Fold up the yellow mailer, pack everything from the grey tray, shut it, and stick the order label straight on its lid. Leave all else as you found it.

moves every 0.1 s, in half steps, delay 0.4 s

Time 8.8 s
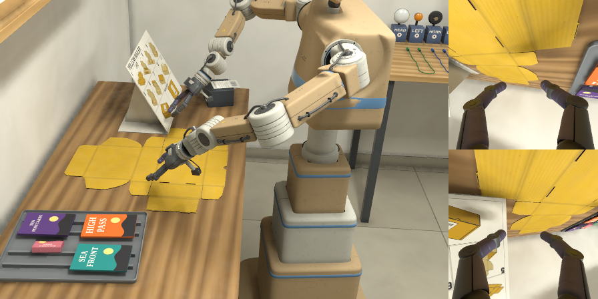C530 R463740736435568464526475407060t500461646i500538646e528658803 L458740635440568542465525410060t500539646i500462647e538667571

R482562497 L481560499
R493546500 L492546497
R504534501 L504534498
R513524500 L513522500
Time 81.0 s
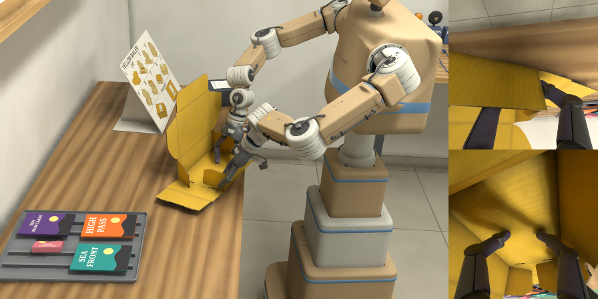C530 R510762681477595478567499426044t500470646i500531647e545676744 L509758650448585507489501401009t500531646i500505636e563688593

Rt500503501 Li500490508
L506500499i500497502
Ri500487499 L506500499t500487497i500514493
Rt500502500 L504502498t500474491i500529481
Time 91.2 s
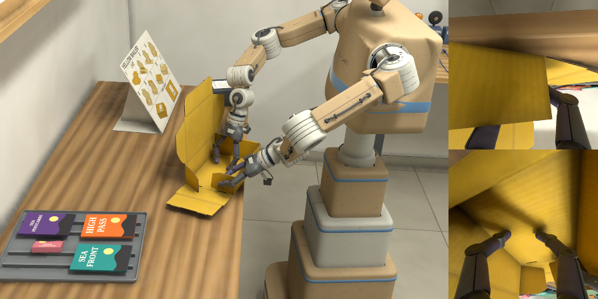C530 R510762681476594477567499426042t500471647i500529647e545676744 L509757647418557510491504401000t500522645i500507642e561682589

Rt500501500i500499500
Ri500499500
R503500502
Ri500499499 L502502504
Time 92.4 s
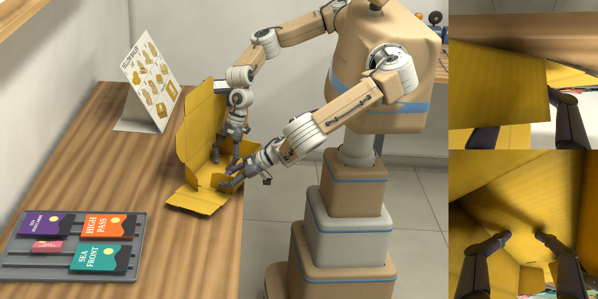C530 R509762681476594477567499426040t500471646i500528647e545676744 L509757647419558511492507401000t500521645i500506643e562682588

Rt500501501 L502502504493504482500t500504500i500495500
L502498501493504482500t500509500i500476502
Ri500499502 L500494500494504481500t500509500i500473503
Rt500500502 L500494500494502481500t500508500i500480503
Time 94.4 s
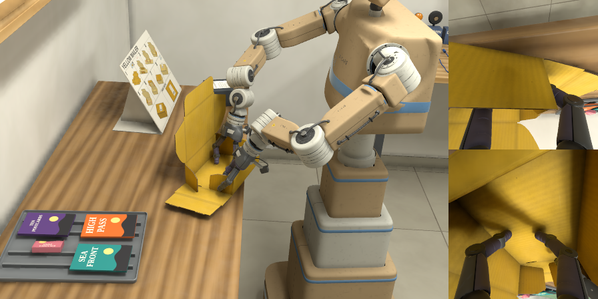C530 R509762681476594478567500426040t500472646i500528647e545676744 L509759648445583507486499401036t500533646i500480646e567691589

L501498498t500500501i500504500
Lt500500501
L501498498i500505500
Rt500499500 L502498497t500500499i500505500
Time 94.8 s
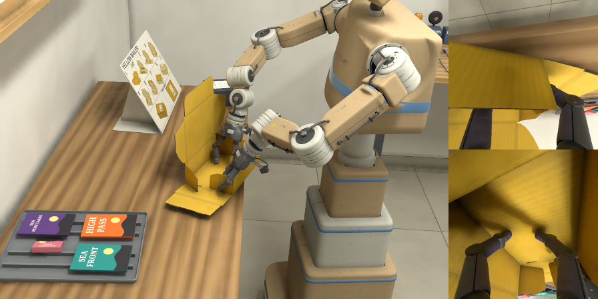C530 R509762681476594478567500426040t500472646i500528647e545676744 L509759648445583507486499401035t500532646i500480646e567691589

Lt500500499
L501498498i500505500
Rt500499501i500500501 L501498498i500505500
L501496498500500503500i500505500
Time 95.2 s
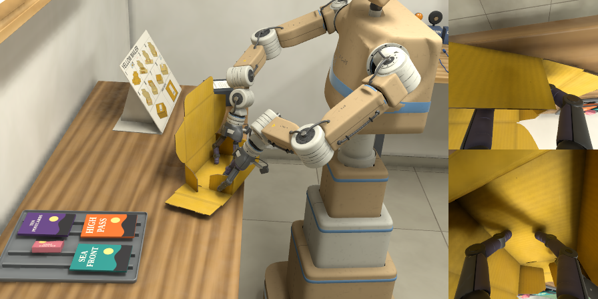C530 R509762681476594478567500426040t500472646i500528647e545676744 L509759647445583507486499401031t500532647i500484646e567691588

L503492500i500505500
L502492501501500506500i500505500
L502492501501500506500t500497500i500504499
L502492501499500504500t500486497i500517491
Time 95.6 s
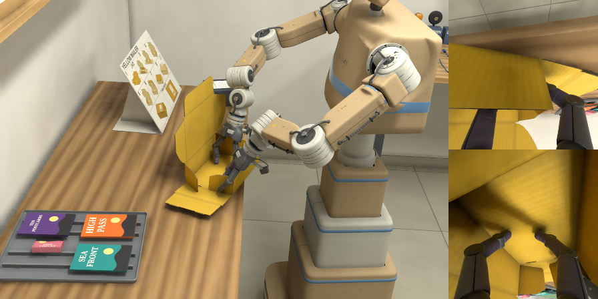C530 R509762681476594477567499426040t500471646i500528646e545676744 L509759647445583507486499401027t500533646i500490647e567691588

L502492501499500504500t500475492i500530479
L502492501501500506500t500469487i500536470
Lt500477489i500525479
L503492500500500503500t500473488i500528478
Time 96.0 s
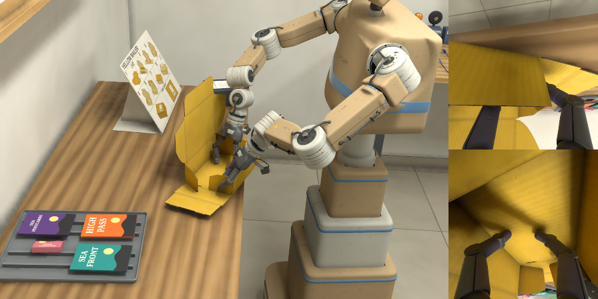C530 R509762681476594477567499426040t500471646i500528646e545676744 L510757647442581507486499401020t500532646i500495646e568691586

L503494502
Ri500501501 L502494504
hold
L502496504500500503500t500475489i500525479
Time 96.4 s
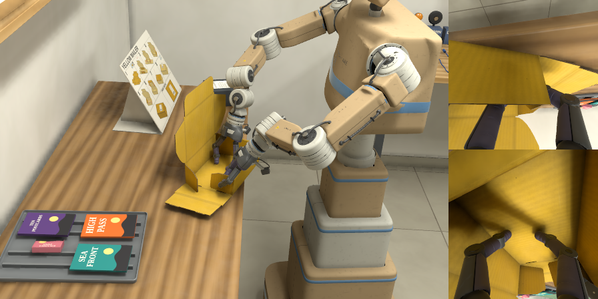C530 R509762681476594478567500426040t500471646i500528646e545676744 L509757646440579508486499401000t500521643i500507639e568691585

L502496504502500514500t500481492i500519486
L503496502504500525500t500484494i500515490
L506496499505500534500t500487496i500512493
L507498498505500536500t500490497i500509495e459452522
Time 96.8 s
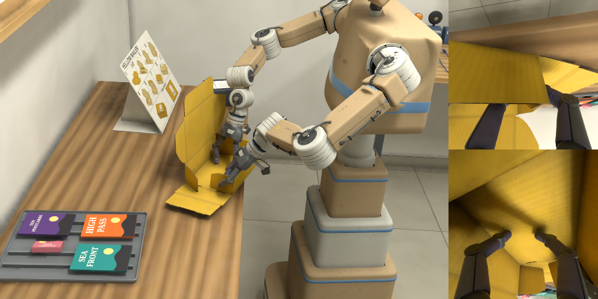C530 R509762681476594478567500426040t500471646i500528646e545676744 L509757646439579508486499401000t500521644i500508640e568690585

R502514504 L506498495503498532500t500491497i500508495
L505502494503498527500i500507496
L505514494501500518500t500490497i500508496e486504542
R503514502t500499502 L508526493498502513500t500491497e499522534
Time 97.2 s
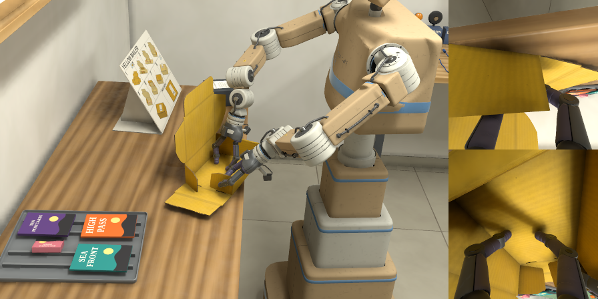C530 R509762681476594478567500426040t500471646i500528646e545676744 L510756646423563510486499401000t500522645i500507641e564683584

L508538493496504512500e505530534
Rt500498502 L508548493i500508497e505534536
Rt500498501 L510550493492506511500e505532541
Lt500491498i500507497
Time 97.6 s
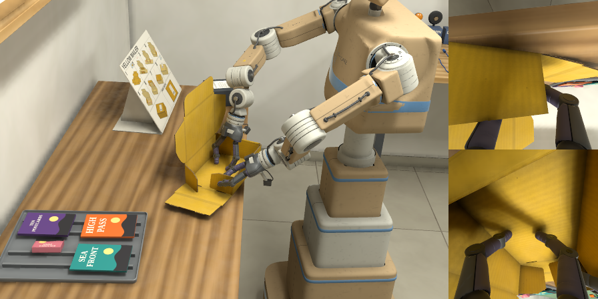C530 R509762681475594477567500426040t500472646i500529647e545676744 L509756646417554510489502401000t500522645i500507641e561682589

R498500499500500500500t500498501 L498500499500500500500
Ri500500501
Rt500497501 Li500509495
Rt500498500
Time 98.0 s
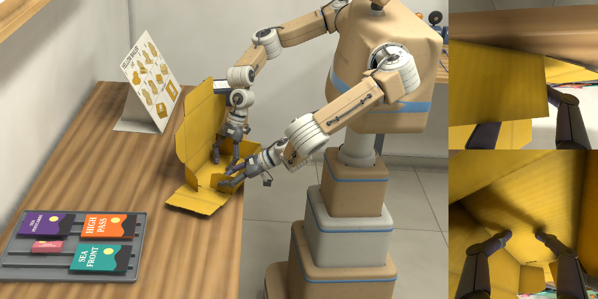C530 R509762681475594478567500426040t500472647i500528647e545676743 L509756646416554511490505401000t500522645i500507642e562684588

hold
Rt500499499i500501500
L503504502
L503510502
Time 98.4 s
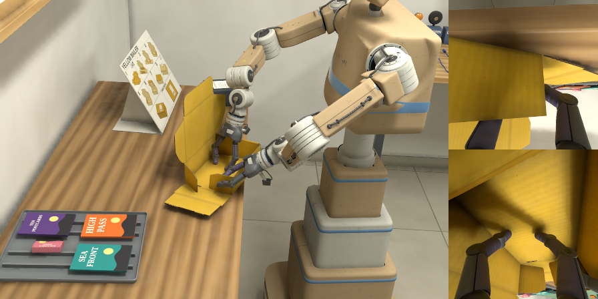C530 R509762680475594478567500426040t500471647i500528647e545676743 L508756646418556511491506401000t500522645i500507642e563684586

Rt500501500i500501500 L503516502
hold
R503500502i500501500
hold
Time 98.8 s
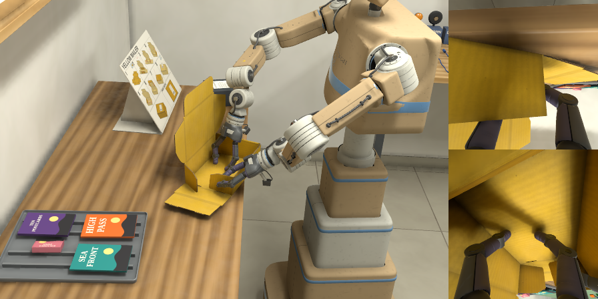C530 R509762680475594477567500426041t500470646i500527647e545676744 L508756646417555511491506401000t500522645i500507642e563684587

hold
R503496502t500501500i500501500 L504508495492506497500t500488496i500511494
R503492502 L504502488488508489500t500481493i500519488
R502488501i500501500 L502498484488508489500t500480492i500521486
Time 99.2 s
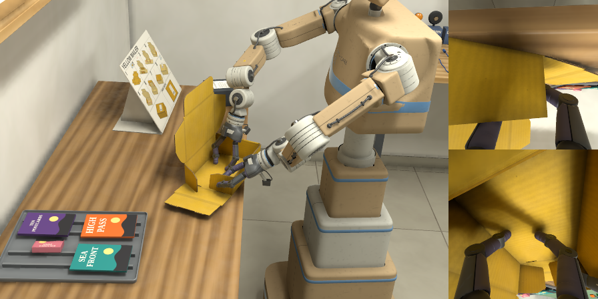C530 R509762680475594477567500426040t500471646i500528647e545676744 L508756646417555511491506401000t500522645i500508642e563684587

R503486500 L505490484491508488500i500521485
R508490506501502498500i500499500 L518488493494498491500i500522484
R513494512502502497500i500499500 L530490503498488493500
R517496515502502497500 L538494513499482494500
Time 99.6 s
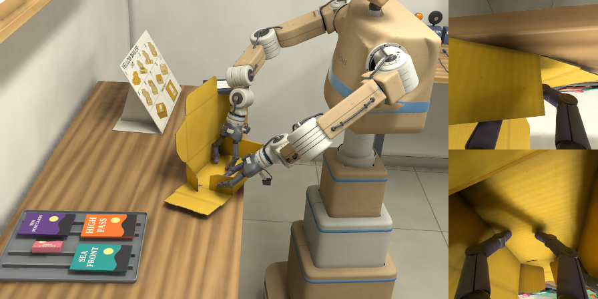C530 R509761681475594478567500426040t500471646i500528647e545676744 L509757644422561511488502401000t500521645i500507642e565684583

R515496516501504498500 L539494514499480494500
R517498517501504498500 L539496514499482494500
R518498516500504500500 L539498514501482496500
R515498516500504500500 L539498514501480496500
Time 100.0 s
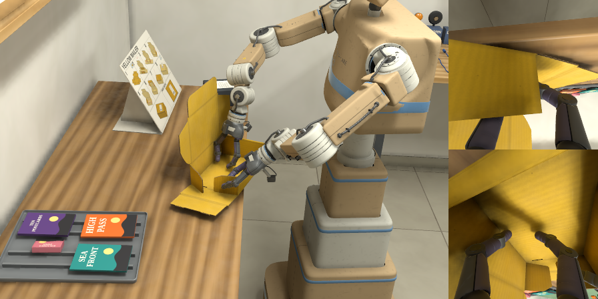C530 R511760682476595479566500425040t500472646i500528647e544675745 L514756643426567504494500400000t500521645i500507642e568687581

R514498518500504500500 L538498516499480494500
R515498516500504500500 L537498517499482494500
R512498514500504500500 L534498515501484496500
R508498509 L523496509501490498500
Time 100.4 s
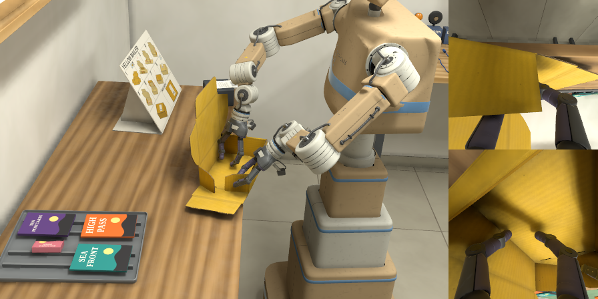C530 R514760685476595480564500423039t500472646i500528647e545675748 L521755646429570496506500400000t500521645i500507642e571693584

L508498503500496500500
L502498501
hold
Rt500494500i500505500
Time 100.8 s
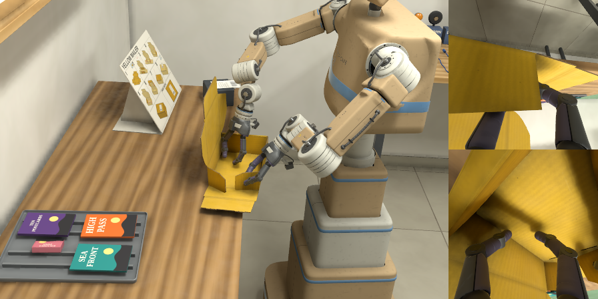C530 R516760688475595481562500421039t500472646i500528647e545676752 L529755648433573487518499402000t500521645i500507642e574699590

R497498500t500483500i500517500
R492498497t500472500i500529500
R492498497t500476500i500526500
R492498497t500484499 L503498500
R491498498500502500500t500491499
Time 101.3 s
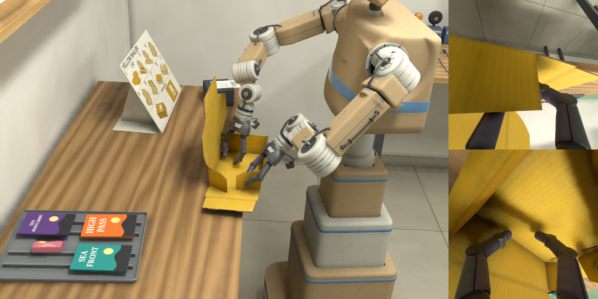C530 R516760689475595481562500421044t500469646i500530647e545676752 L529755649433573486519499402000t500521645i500507642e574699591

R491498498
R491498498t500496499
R494500498
R507502500
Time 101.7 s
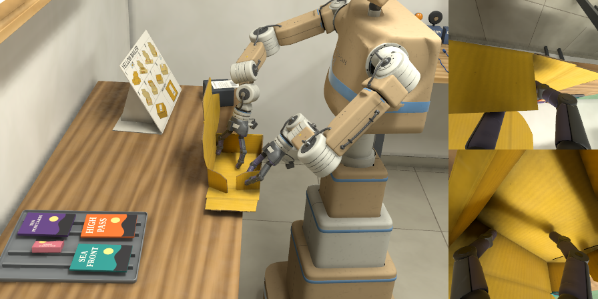C530 R514760688476595481562500421096t500444647i500556647e545676751 L529755649433573486519499402000t500521645i500507643e574699591

R519504501t500499499
R518508503t500502500 Li500523483
R509514504t500503501
R506520502
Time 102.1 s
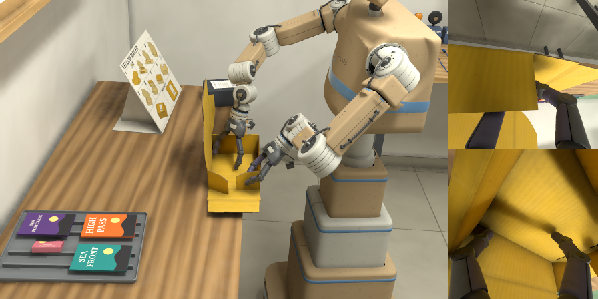C530 R512760687476595481561500421102t500439646i500558647e545676749 L529755648433573486519499402000t500521645i500507643e574699591

R505524504
Ri500499500
R505522504t500502501
Rt500503501
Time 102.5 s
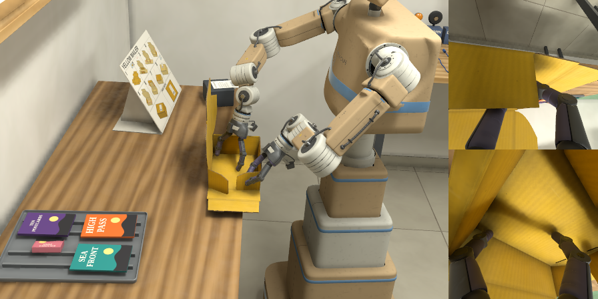C530 R514762687475595480561499420102t500440645i500558647e545677751 L529756648433573486519499402000t500521645i500507643e574699591

Ri500500501
Rt500504501 Lt500486494i500518487
Rt500504501i500500502 L500492500503506502500t500495498i500506496
L500488497509512504500t500501500i500499500
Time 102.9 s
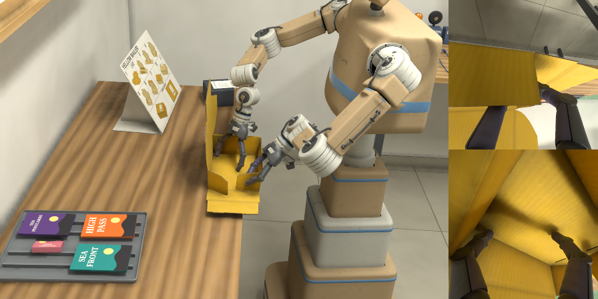C530 R514762687475595480560500420102t500439645i500558646e545678750 L529756648433573486519500402000t500521645i500507643e574699590

Rt500504501i500499502 L496484495515516503500t500503500i500497500
Rt500505501i500499502 L496484495519518501500t500504500i500496500
L496486495514524501500
Rt500505502 L497488498510528500500t500501500
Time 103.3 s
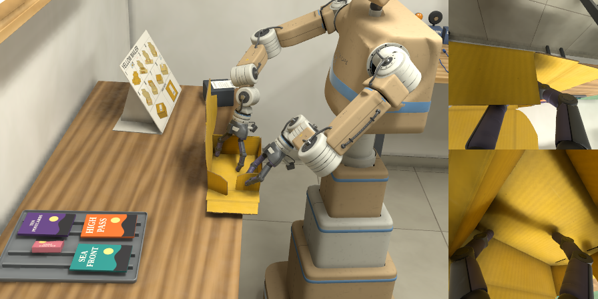C530 R514762687475595481560500420102t500440645i500559646e545678750 L529755648431572490516502401000t500522645i500507643e573698589

L502488497503528500500
Rt500505502i500498502 L507490498498528499500
L506492502498526496500
Rt500506501 L504494505498526493500
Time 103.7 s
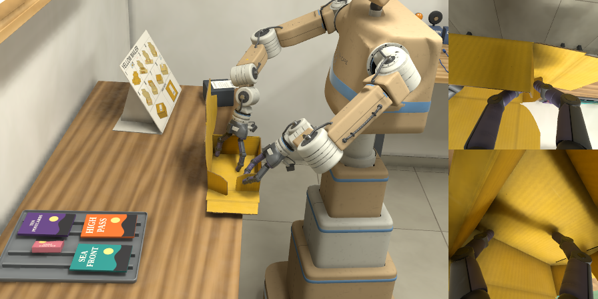C530 R514762687475595480560499420102t500440645i500559646e545678750 L527752648430571508501513401006t500526646i500503643e571690580

L504496505497526490500
L501498508497524488500
L502498511495522484500
L503496517490522483500
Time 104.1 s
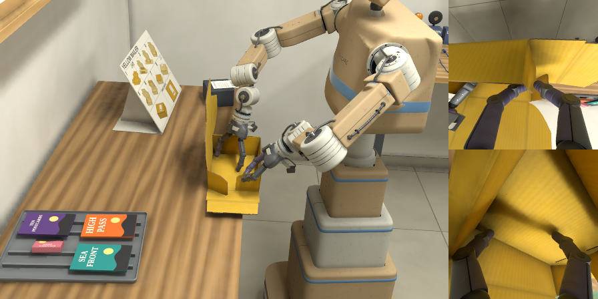C530 R514762687475595480560500420102t500440646i500559647e545678750 L528750648434572522482513403007t500526646i500502643e571685573

Rt500506501i500497501 L503498517489520484500
L505498521487520488500
L506498522484520488500
L508498523481520489500t500499499
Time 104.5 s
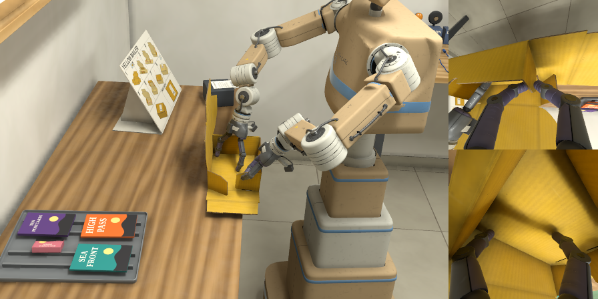C530 R514762687475595480560499420102t500441646i500559647e545678750 L529750650446579530466512407007t500526646i500502643e571683572

Rt500507501i500496502 L511498523482518491500
L512496521483514493500
L509476512t500498500
L501456498500500500500
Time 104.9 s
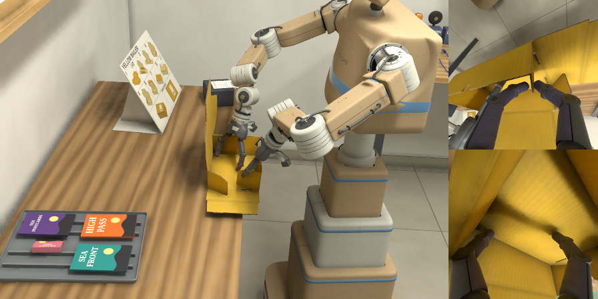C530 R514762687475595481560500420102t500441646i500559646e545678750 L530751654458586529453506412007t500526646i500502643e564679579

Ri500495502 L491452486507494500500
L477458471510492497500
Rt500507502 L456476452510492493500t500499500i500491501
Ri500494502 L436492432513490490500t500497500i500484502
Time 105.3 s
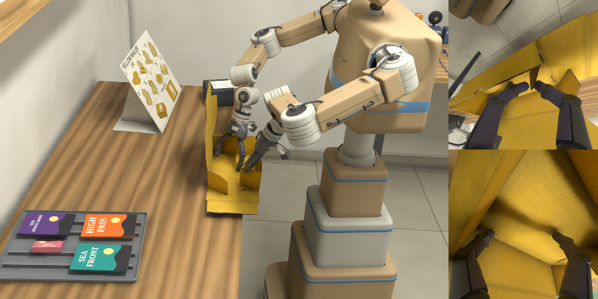C530 R514762688475595480560500420102t500441646i500560646e545678750 L532748657463590524446501416007t500526645i500502643e558675588

L427500424516490489500t500495501i500484503
L427502424516490489500t500493501
L429506428516490489500i500494502
L439518438514490491500i500497501
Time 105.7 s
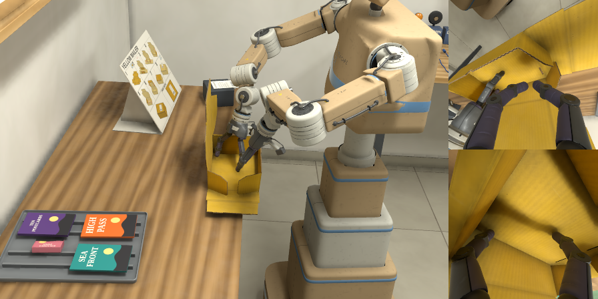C530 R514762687475595480560499420102t500441646i500559647e545678750 L525741650465589528451509413009t500524645i500499643e560671580

Rt500508501i500494501 L465542464509492494500
L493560492
L516542519499496502500
L525516536499494502500
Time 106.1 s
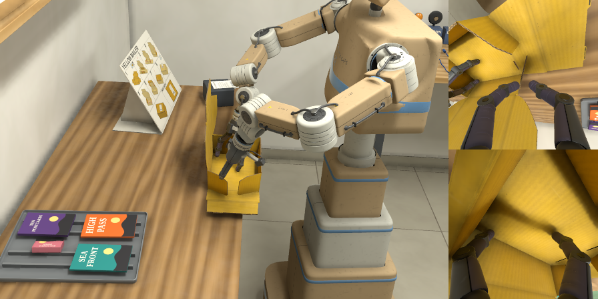C530 R514762687475595481560500420102t500441646i500559647e545678750 L509743634471588536460523411015t500517646i500485646e565669570

Ri500493502 L528502546499490502500
Rt500509501 L524500548499486502500i500499500
L518498550500484500500
L510498550500484500500
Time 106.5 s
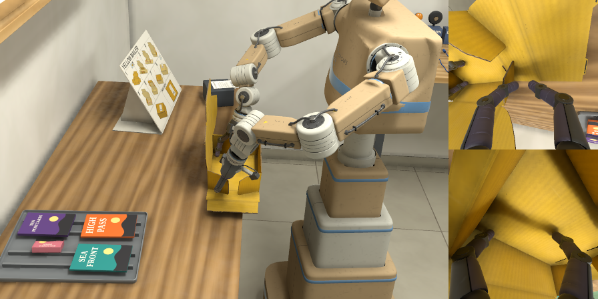C530 R514762687475595481560500420102t500441646i500559646e545678750 L508752633471588537463526411015t500517646i500485647e567674571

L500498550500484500500
L494498545500484500500e477502541
Ri500492502 L495498526500490500500e485498527
Ri500492503 L500498510i500498501
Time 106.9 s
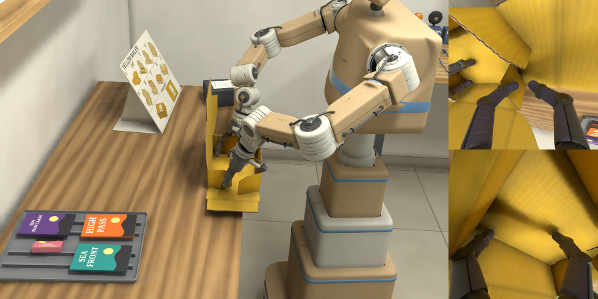C530 R514762687475595481560500420102t500441646i500559646e545678750 L512752643467588534473525407015t500517646i500485646e566678575

hold
Rt500509502i500491503 L502498501
L498498503
Rt500510501 L490496513494498501500i500499500
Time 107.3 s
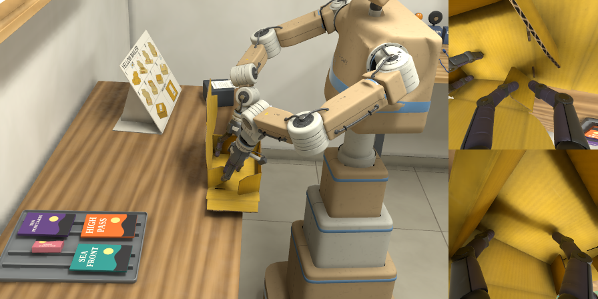C530 R514762687475595481560500420102t500441646i500559646e545678750 L511753650464588531481525405015t500517646i500485646e562679582

Rt500510501i500491502 L481496523489496502500
L475496527487494500500
L476496522487494500500
L487496515
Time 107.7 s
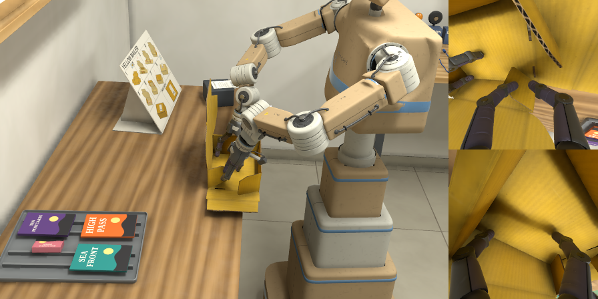C530 R514762687475595480560499420101t500441646i500559647e545677750 L511753651464588531481525405017t500517646i500484647e562679582

Ri500490502 L498492503
L508474496
Rt500510502 L517456487504502501500
L531454475507508500500
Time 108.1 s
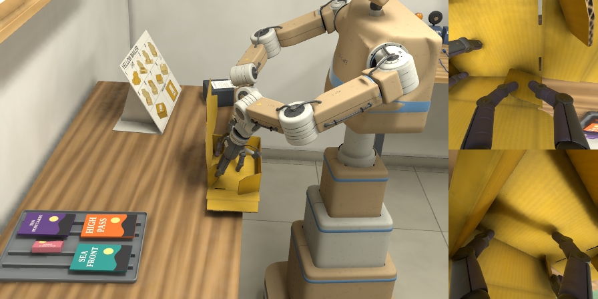C530 R514762687475595480560499420101t500441646i500559647e545677750 L506752656463590522484517403016t500517646i500484647e558677593

Ri500490501 L545462456508514499500
Rt500511501 L558478436510522500500i500501500
Ri500489501 L568494418510528500500
L573502415510530500500
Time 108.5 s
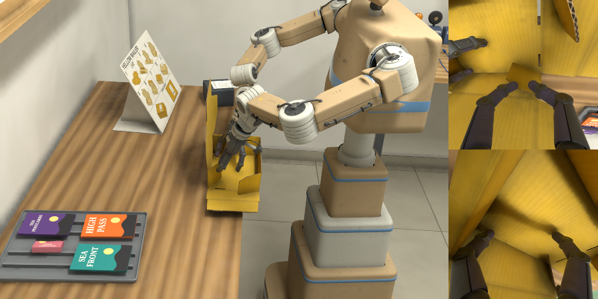C530 R514762687475595480560499420101t500441646i500559647e545677750 L508746654462590523483518403017t500517646i500483647e557675591

Ri500489502 L569508420510528500500
L546536447507520500500
L519560484503510500500
R506522505t500512502i500489503 L497548520498506499500
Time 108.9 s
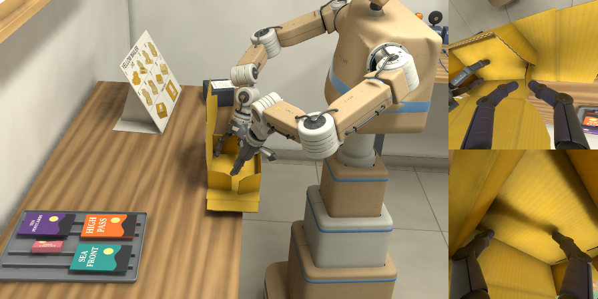C530 R514762687475595481560500420102t500441646i500559646e545678750 L521743640467588535468524408016t500517646i500484647e567674571

L484518548494506498500e458510543
L483500560487508498500e439498559
L490494564482510497500
Rt500512501 L502494564481512496500i500499500
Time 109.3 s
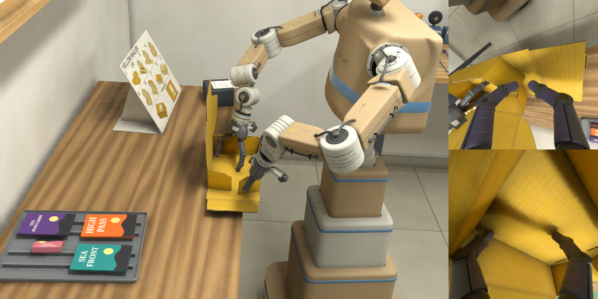C530 R514762687475595481560500420101t500441646i500558646e545678750 L528752632472586542457528414016t500517646i500484647e580677559

L514494562480514497500
L525496553481514499500i500498500
L530496544482512497500
Ri500488502 L521498525488508499500
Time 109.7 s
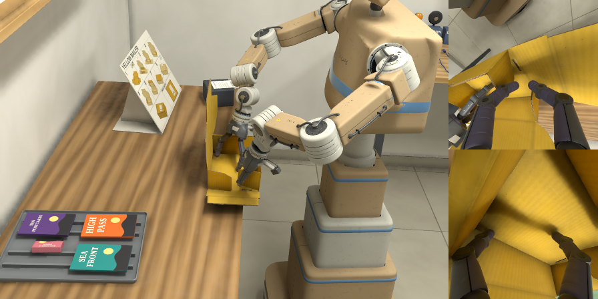C530 R514762687475595481560500420101t500441646i500559646e545678750 L526752644476590536451521415015t500517646i500485647e569678571

L507494508
Ri500487503 L499476494500498500500i500498501
L494454488504496501500
L498446476509496502500
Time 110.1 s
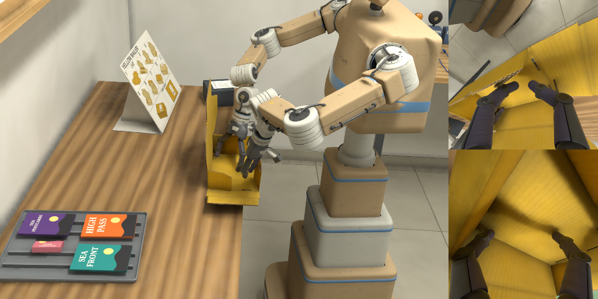C530 R514762687475595480560500420101t500441646i500559646e545678750 L530752654481595526444511418016t500517646i500485646e560676585

Ri500487502 L507448460512496504500
L526464432518494509500i500501500
Rt500512502i500486502 L543486412524492515500
L552506409526488522500
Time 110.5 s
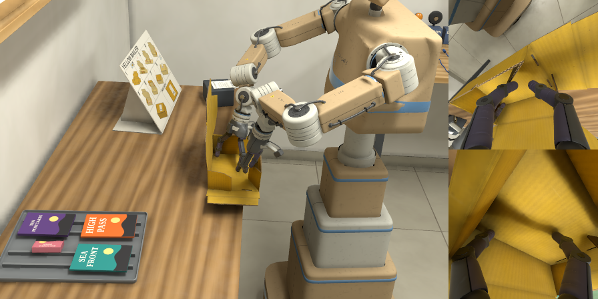C530 R514762687475595480560499420101t500441646i500559647e545678750 L530746653479594527445511418017t500517646i500483647e559674585

L551522418524484525500
L547540433519478529500
L540554445515474531500
L534554453511474528500
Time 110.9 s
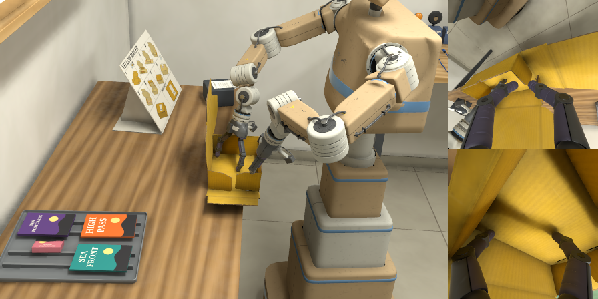C530 R514762687475595480560499420101t500441646i500559647e545678750 L536740638470587538448519417017t500517646i500484647e572673564

Rt500513501 L527544460507478525500
L517528473503486517500
L508512486501494508500
Rt500513501i500487502
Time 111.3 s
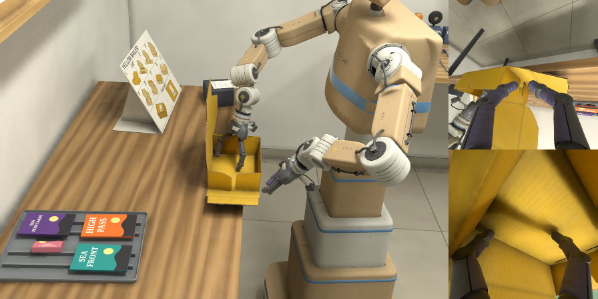C530 R514762687475595480560499420101t500441646i500558647e545678750 L544749625448574542457521412016t500517646i500484647e603677547

L502500501
hold
Rt500513501
Rt500513501
